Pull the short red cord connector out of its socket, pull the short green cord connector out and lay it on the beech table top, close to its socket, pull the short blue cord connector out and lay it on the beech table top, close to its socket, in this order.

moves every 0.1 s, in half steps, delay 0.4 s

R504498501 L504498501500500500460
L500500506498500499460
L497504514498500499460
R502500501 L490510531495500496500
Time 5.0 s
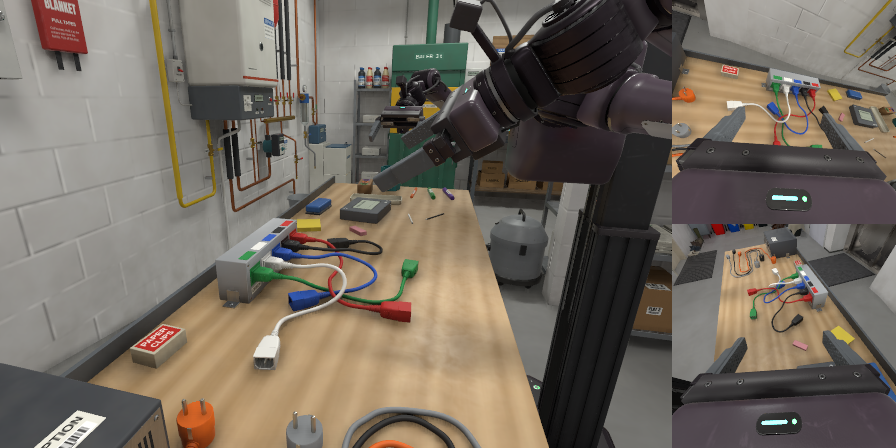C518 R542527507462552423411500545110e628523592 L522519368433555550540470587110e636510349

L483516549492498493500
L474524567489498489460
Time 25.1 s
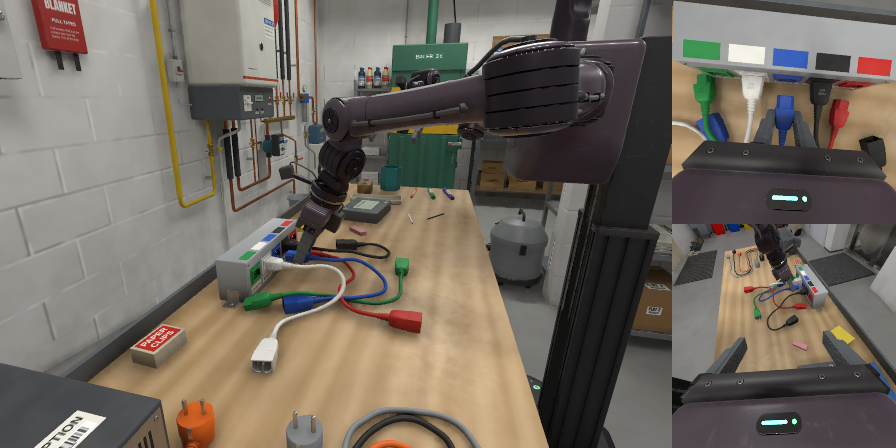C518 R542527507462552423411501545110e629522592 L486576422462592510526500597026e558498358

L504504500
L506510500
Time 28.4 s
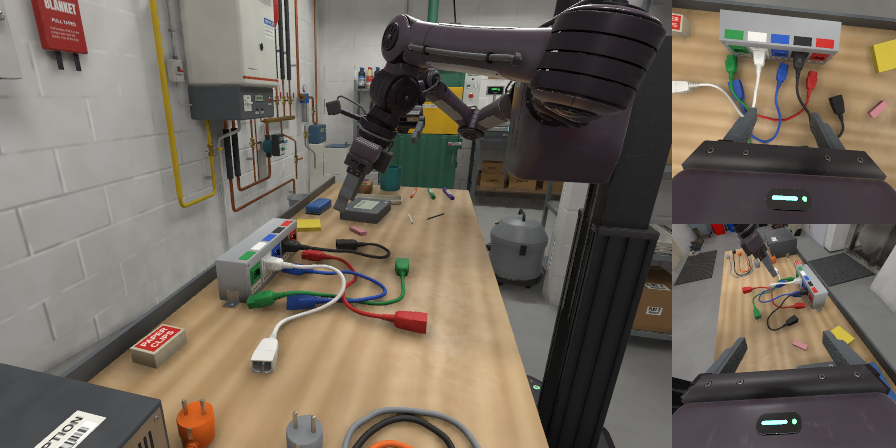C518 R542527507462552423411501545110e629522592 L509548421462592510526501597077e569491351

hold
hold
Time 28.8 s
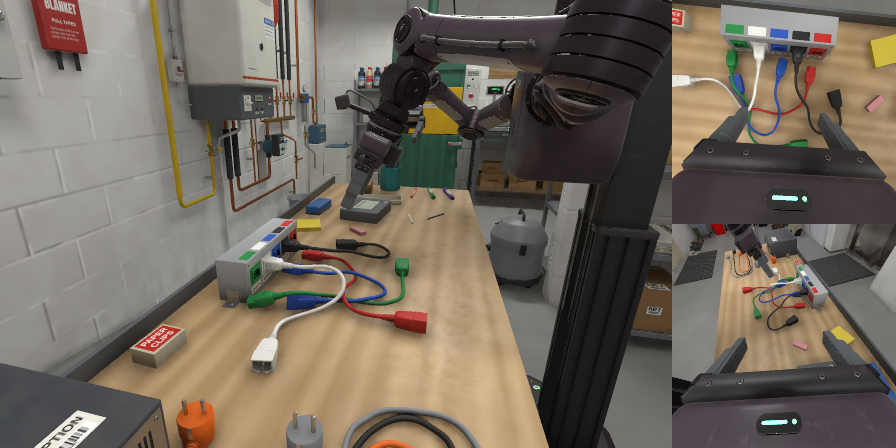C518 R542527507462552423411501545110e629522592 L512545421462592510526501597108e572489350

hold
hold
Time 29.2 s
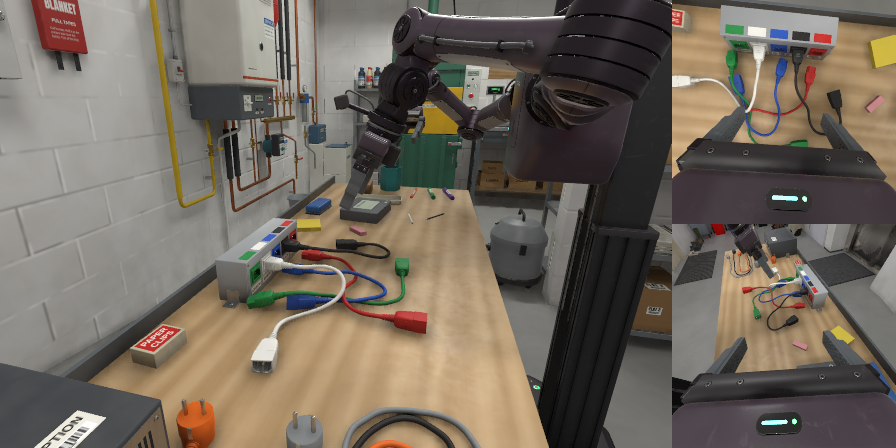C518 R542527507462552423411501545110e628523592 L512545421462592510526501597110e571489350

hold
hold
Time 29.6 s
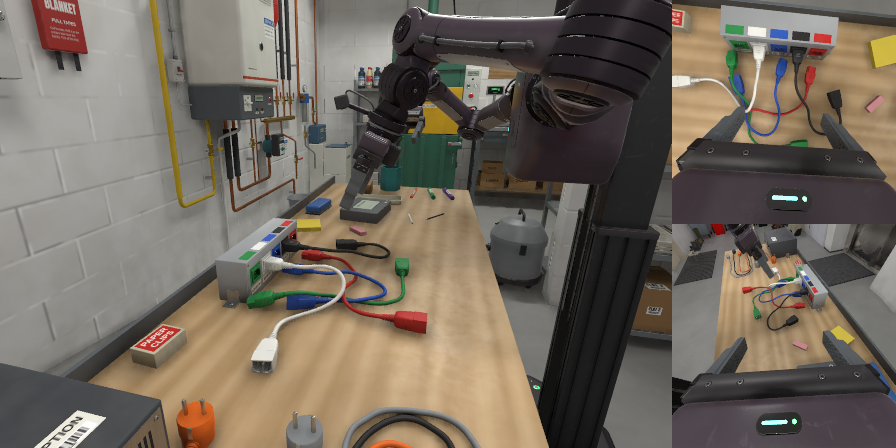C518 R542527507462552423411501545110e628523592 L511545421462592510526501597110e571489350

done
